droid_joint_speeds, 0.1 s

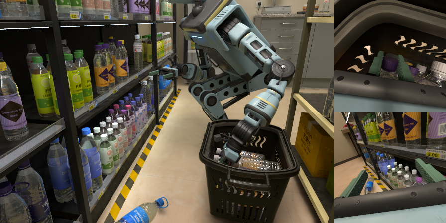R joints 26 4 -35 130 -10 -23 1, 478 8 543, 85 52 -4, 52 -86 1, 110. L joints 5 52 10 79 89 -27 -65, 344 606 240, 49 -5 -87, -38 -91 -16, 31. Torso joints 72. Base. Camera 742 1393 843, -21 -91 -35, -97 23 -2

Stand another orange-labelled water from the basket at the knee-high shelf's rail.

[-0.04, 0.07, 0.03, 0.02, 0.02, 0.05, 0.02, 0.00, -0.22, -0.55, 0.94, 0.06, 1.05, -0.61, -1.33, 0.99, 0.000, 0.000, 0.000, 0.00]
